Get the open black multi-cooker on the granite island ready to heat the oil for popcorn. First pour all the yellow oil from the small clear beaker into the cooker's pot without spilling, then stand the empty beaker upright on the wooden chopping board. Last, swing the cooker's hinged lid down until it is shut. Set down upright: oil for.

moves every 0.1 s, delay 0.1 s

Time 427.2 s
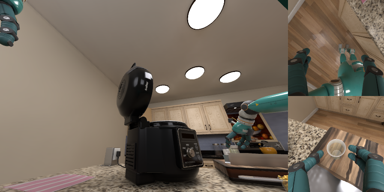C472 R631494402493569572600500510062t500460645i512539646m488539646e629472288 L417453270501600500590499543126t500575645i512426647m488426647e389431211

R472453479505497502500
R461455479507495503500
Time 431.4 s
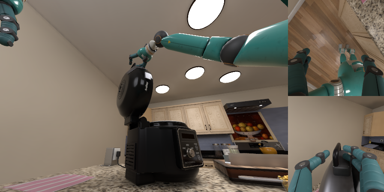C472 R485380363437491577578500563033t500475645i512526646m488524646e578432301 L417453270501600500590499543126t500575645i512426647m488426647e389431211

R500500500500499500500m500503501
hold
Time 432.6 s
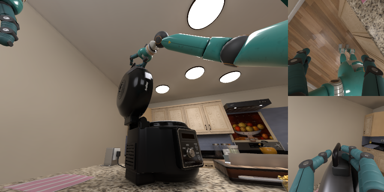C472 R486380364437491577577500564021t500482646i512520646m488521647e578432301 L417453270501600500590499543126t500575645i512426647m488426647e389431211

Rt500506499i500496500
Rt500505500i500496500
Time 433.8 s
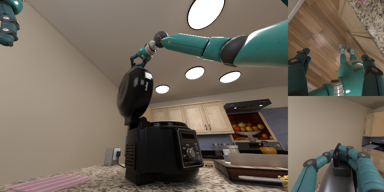C472 R485380363436491577577499564006t500491644i512514646m488514644e578432301 L417453270501600500590499543126t500575645i512426647m488426647e389431211

R502500502
R505499504498501502500
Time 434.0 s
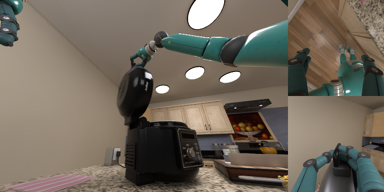C472 R485380363436491577577499564006t500491644i512514646m488514644e578432301 L417453270501600500590499543126t500575645i512426647m488426647e389431211

R511499507497501504500
R519498512497500507500
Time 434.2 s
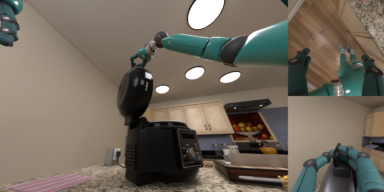C472 R486379364437491577577500564006t500491644i512514646m488514644e578432301 L417453270501600500590499543126t500575645i512426647m488426647e389431211

R529498517495500509500
R537499522494501511500t500515493i500486494m500498500
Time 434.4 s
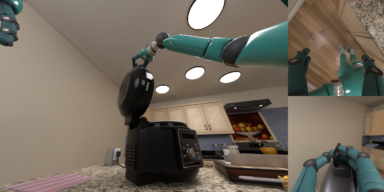C472 R489379366437490577577505564006t500491644i512514646m488514644e580432302 L417453270501600500590499543126t500575645i512426647m488426647e389431211

R543502525493501514500e523515505
R548505527492500515500e526518505
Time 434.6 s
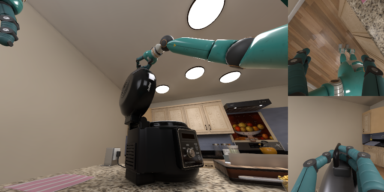C472 R496379370438489578577513563006t500491644i512514646m488514645e584434302 L417453270501600500590499543126t500575645i512426647m488426647e389431211

R550509528491500516500e527518503
R550512528491500516500e527518501
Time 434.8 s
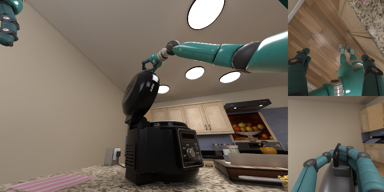C472 R506379376439487578575524562006t500491645i512514646m488515645e589438303 L417453270501600500590499543126t500575645i512426647m488426647e389431211

R548516526491500516500e526518500
R546519524491500516500
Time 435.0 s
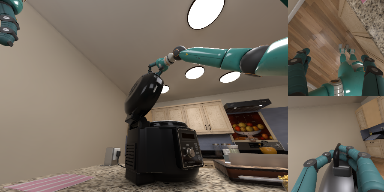C472 R516382382441485579571537560006t500491644i512515646m488515645e595442303 L417453270501600500590499543126t500575645i512426647m488426647e389431211

R544522523491500516500i500484493
R543525522491500516500
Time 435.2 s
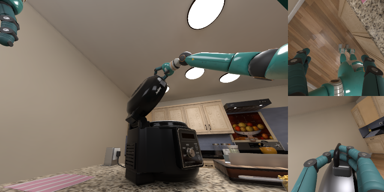C472 R526386388442484580566548557006t500492644i512515646m488515645e600445303 L417453270501600500590499543126t500575645i512426647m488426647e389431211

R541528520491500516500
R539530518491500516500t500514493i500482493m500495499
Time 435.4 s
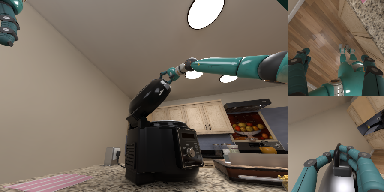C472 R536391393445483581560559554006t500492644i512515646m488515645e605449302 L417453270501600500590499543126t500575645i512426647m488426647e389431211

R537532516491500515500
R535534515492500515500
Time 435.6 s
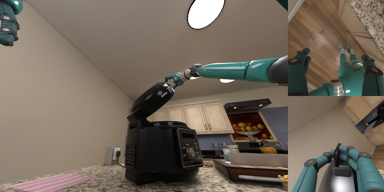C472 R544398401447482583553569549006t500493644i512516646m488515645e609453302 L416453273501600499591499543126t500575645i512426647m488426647e388431213

R533537513492500516500i500480492
R531539512492500516500
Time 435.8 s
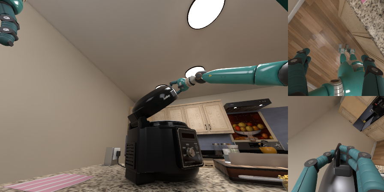C472 R552406405449482584545577544005t500493644i512517647m488514645e613456300 L416453273501600499591499543126t500575645i512426647m488426647e388431213

R529540511492500516500t500513493i500478490
R525539508492499516500
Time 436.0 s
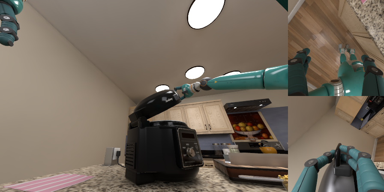C472 R559415409451482585536585539005t500494644i512517647m488514645e617459298 L416453273501600499591499543126t500575645i512426647m488426647e388431213

R520532505494499513500
R513520501496500509500
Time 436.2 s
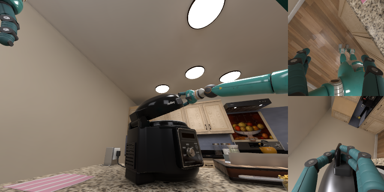C472 R564425412453482586526590534004t500494644i512517647m488514645e619461296 L416453273501600499591499543126t500575645i512426647m488426647e388431213

R508510498498500506500
R506507497498500505500t500512494i500476489
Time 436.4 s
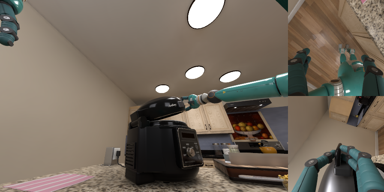C472 R567431414454482587521593530004t500495644i512518647m488514645e620462295 L416453273501600499591500543126t500575645i512426647m488426647e388431213

R506507497498500505500
R507507497498500505500
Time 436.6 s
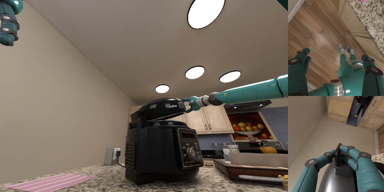C472 R569434415455482588518594529004t500495644i512518647m488514645e621463295 L416453273501600499591500543126t500575645i512426647m488426647e388431213

R507508497498500506500e505508499
R508510498498499506500e505513500 Le500500500
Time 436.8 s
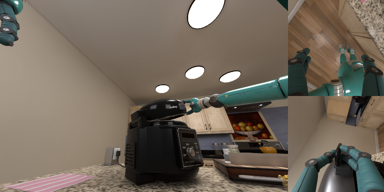C472 R570437415456482588515595527004t500495644i512518647m488514645e621463295 L416453273501600499591500543126t500575645i512426647m488426647e388431213

R508512498498499506500e505515501
R507516499497499508500i500481493m500492497e506516501
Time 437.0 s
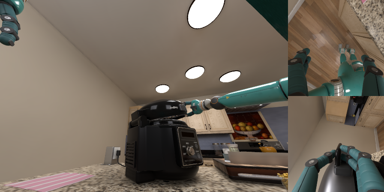C472 R571439416456483588513596525003t500496644i512519648m488514645e622464295 L416452273501600499590500543126t500575645i512426647m488426647e388430213

R507529502495500508500i500479492m500492496e506520503
R504521500497499507500
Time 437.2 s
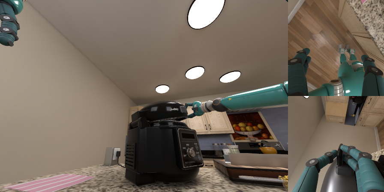C472 R573444416457483589508597523002t500497643i512519648m488513645e623468295 L416453273501600499591500542126t500575645i512426647m488426647e388431213

R502513499498500506500
R501508498499500505500
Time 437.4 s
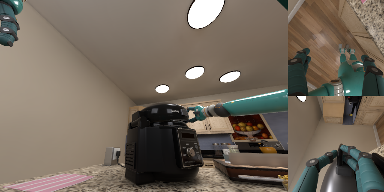C472 R574450417458483589503598520001t500497643i512520648m488512645e624472295 L416453273501600499591500543126t500575645i512426647m488426647e387431213

R500506497499499503500
R500503497500499503500
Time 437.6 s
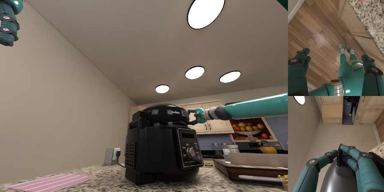C472 R575453418459483590499598518001t500497643i512520648m488512644e625474295 L416453273501600500591499543126t500575645i512426647m488426647e388431213

R500500497500500503500
R500499497500500502500
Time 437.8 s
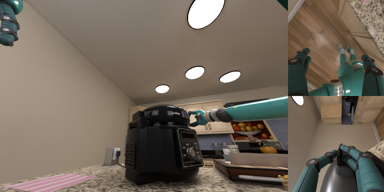C472 R575456418459483590497599517001t500497643i512520648m488512644e625476295 L416453273501600499591500543126t500575645i512426647m488426647e388431213

R500499497500499502500
R500502497500499502500t500509495m500494498
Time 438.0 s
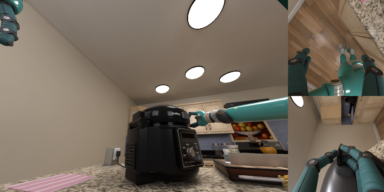C472 R575456418459483590496599516001t500497643i512519648m488512644e625476295 L416453273501600500591499543126t500575645i512426647m488426647e388431213

R500504497500500502500
R501505498499500501500
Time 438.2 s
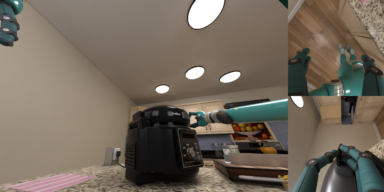C472 R576457416459483590494598516002t500496644i512518648m488511644e627478294 L417453270501600499590499543126t500575645i512426647m488426647e389431211

R501507498499499501500t500512493i500482493m500497498
R501509498499499502500
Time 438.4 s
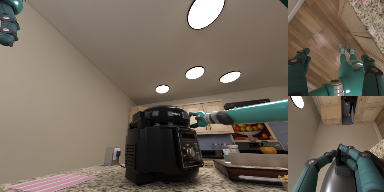C472 R576457416460482590493598516002t500494644i512516647m488510644e627478294 L417453270501600500590499543126t500575645i512426647m488426647e389431211

R501509498t500514492i500485494m500498499
R501509498498500501500
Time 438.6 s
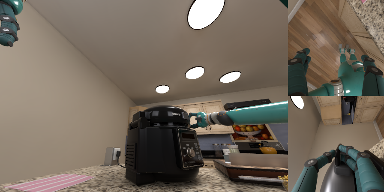C472 R577458416460482590491598516003t500492645i512515647m488510644e627480294 L417453270501600500590499543126t500575645i512426647m488426647e389431211

R501509499498500500500t500516492i500488495m500499499
hold
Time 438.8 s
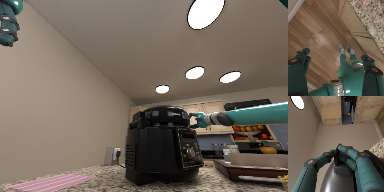C472 R577458416460482590490598516003t500491645i512514647m488510644e627480294 L417453270501600500590499543126t500575645i512426647m488426647e389431211

hold
R501500500500500500500
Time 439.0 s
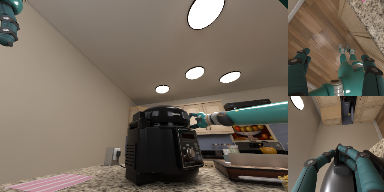C472 R577458416460482590491598516004t500491645i512513647m488510644e627480294 L417453270501600500590499543126t500575645i512426647m488426647e389431211

hold
R501501500t500518490i500489495
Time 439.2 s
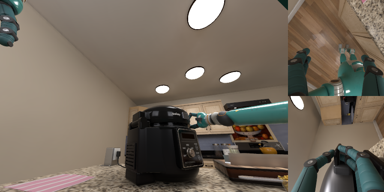C472 R577458416460482590491598516004t500491645i512514647m488510644e627479294 L417453270501600500590499543126t500575645i512426647m488426647e389431211

hold
R500500500
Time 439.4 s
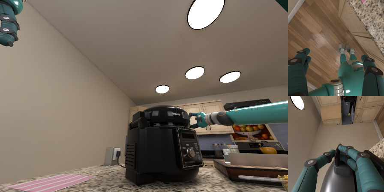C472 R577458416460482590491598516003t500492645i512514647m488511644e627479294 L417453270501600500590499543126t500575645i512426647m488426647e389431211

hold
hold
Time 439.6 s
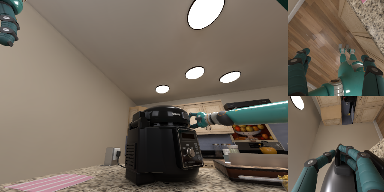C472 R577458416460482590491598516003t500493644i512515647m488511644e627479294 L417453270501600500590499543126t500575645i512426647m488426647e389431211

hold
Rt500514493i500488496
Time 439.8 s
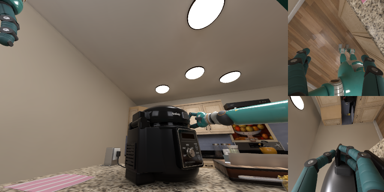C472 R576458416460482590491598516003t500493644i512515647m488511644e626479294 L417453270501600500590499543126t500575645i512426647m488426647e389431211

R501505499t500507497i500494498m500499500
R501509498499500500500t500499500i500501500m500501500
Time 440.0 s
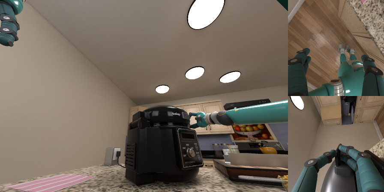C472 R576458416460482590491598516003t500493644i512515647m488511644e627479294 L417453270501600500590499543126t500575645i512426647m488426647e389431211

R501510499t500499500i500502500m500502500
Rt500499499i500504500m500504500
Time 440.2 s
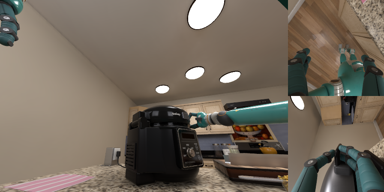C472 R577458416460482590491598516006t500490646i512515647m488511644e627479294 L417453270501600500590499543126t500575645i512426647m488426647e389431211

R501505500t500501498i500505500m500505500
Rt500492498i500510500m500513501
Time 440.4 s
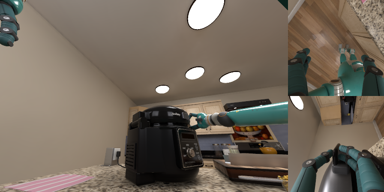C472 R577459416460482590491598515012t500485647i512517647m488512644e627480294 L417453270501600500590499543126t500575645i512426647m488426647e389431211

Rt500481498i500516500m500522502
Rt500472497i500521500m500526502
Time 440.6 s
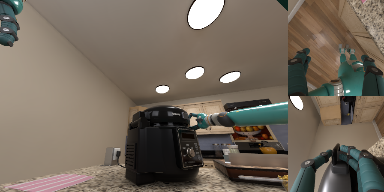C472 R577460416460483590491598515019t500482646i512520647m488517644e627480294 L417453270501600500590499543126t500575645i512426647m488426647e389431211

Rt500477499i500514500m500517502
Rt500490500m500507500
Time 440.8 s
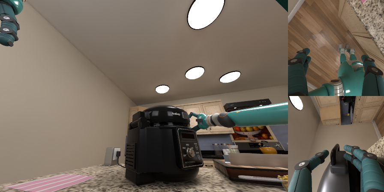C472 R577460416460483590491598515046t500468645i512531647m488532646e627480294 L417453270501600500590499543126t500575645i512426647m488426647e389431211

Rt500500501m500501500
hold
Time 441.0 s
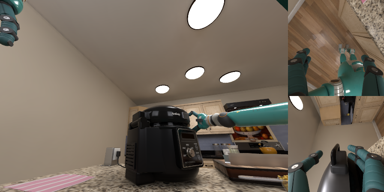C472 R577460416460483590491598515065t500457644i512538647m488539647e627480294 L417453270501600500590499543126t500575645i512426647m488426647e389431211

hold
hold
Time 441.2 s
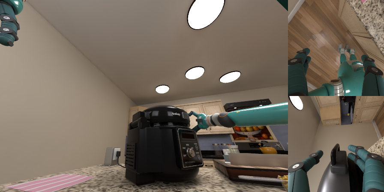C472 R577460416460483590491598515063t500459645i512538647m488539647e627480294 L417453270501600500590499543126t500575645i512426647m488426647e389431211

hold
hold
